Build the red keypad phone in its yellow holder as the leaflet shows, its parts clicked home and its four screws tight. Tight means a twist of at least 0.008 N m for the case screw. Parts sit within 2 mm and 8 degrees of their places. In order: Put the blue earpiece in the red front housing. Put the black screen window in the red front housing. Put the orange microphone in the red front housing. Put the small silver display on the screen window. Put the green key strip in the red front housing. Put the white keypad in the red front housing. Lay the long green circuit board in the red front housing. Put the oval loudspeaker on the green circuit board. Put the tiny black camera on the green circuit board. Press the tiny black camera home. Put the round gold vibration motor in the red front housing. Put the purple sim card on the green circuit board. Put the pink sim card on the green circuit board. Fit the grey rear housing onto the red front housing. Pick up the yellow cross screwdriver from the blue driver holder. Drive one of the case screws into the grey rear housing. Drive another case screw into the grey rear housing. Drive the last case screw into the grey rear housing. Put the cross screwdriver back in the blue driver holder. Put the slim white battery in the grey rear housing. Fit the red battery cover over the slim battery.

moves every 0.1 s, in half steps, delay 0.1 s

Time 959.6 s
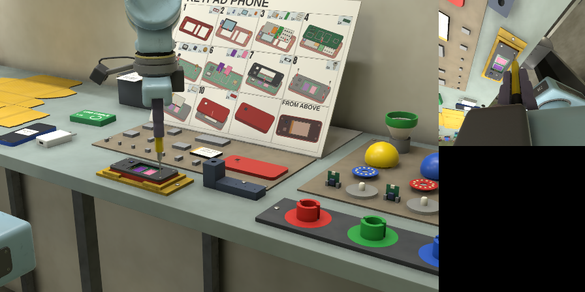C520 R470583497500600500521500402011e421469480

R494500496500388502500
R494500496500384500500
R496500494502384500500
R498500494502388500500
R498500494502388500500
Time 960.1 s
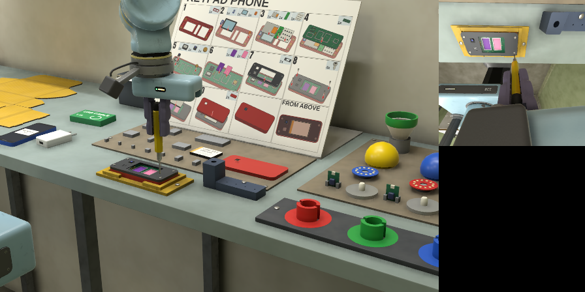C520 R469583495500600500598500481011e425468471

R500500494500386500500
R502498494500388502500
R502500494502390502500
R504500494502388502500
R504500496500388500500
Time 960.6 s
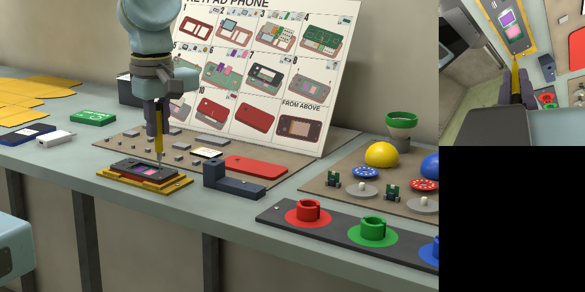C520 R469582494500600500571500570011e428468465

R504500498500388500500
R504500498502392502500
R506500498502418502500
R504500500500446500500
R502500500500472500500
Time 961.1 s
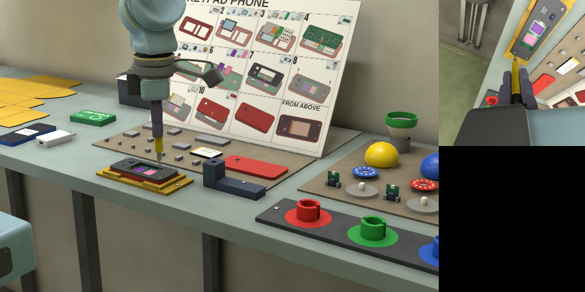C520 R471582493500600500488500599011e432469458

R500500500500488500500
hold
hold
hold
hold
R500506500
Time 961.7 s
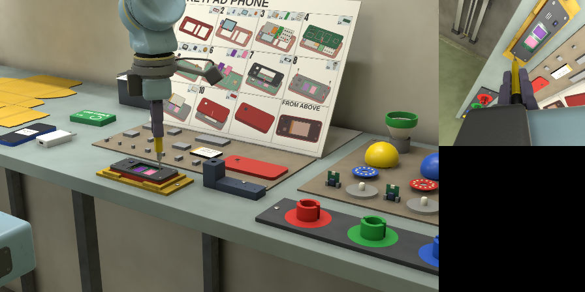C520 R471582493500600500479500598011e432469458

R500510500
R500512500
R500510500
hold
R500508500500508500500
